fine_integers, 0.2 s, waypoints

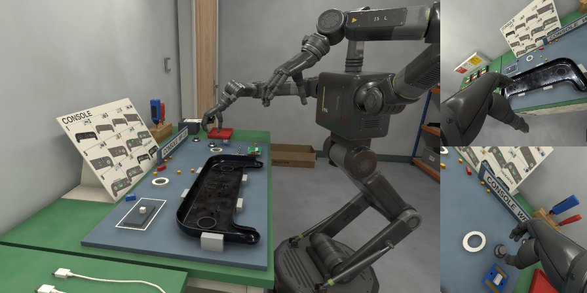R 566 -198 98, 0 0 -100, 100 -3 0, 37, tips 15 21 125, 24 73 126, 6 73 125, -10 40 66, -22 39 60. L 404 296 313, 0 0 -100, -100 0 0, 96, tips 15 12 123, 21 -106 124, 4 -106 125, -13 -107 122, -28 -104 102. Base. Camera 685 1019 428, -12 -94 -32, -99 12 1
56589,-19822,9776,-22539,-21861,74,3743,1522,2054,12459,2384,7265,12562,647,7329,12537,-1014,4013,6627,-2156,3939,5968,40401,29618,31339,22202,-22204,3,9600,1501,1198,12309,2112,-10565,12424,402,-10619,12530,-1257,-10691,12154,-2816,-10436,10223,0,0,0

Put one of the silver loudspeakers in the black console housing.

57048,-20141,7062,-22555,-21851,21,2976,1522,2754,12359,2284,6765,12462,647,6829,12437,-1017,4021,6623,-2130,3939,5951,40366,29641,31342,22206,-22209,1,9600,1501,1197,12309,2112,-10565,12424,402,-10619,12530,-1257,-10691,12154,-2816,-10436,10223,-15,5,-1
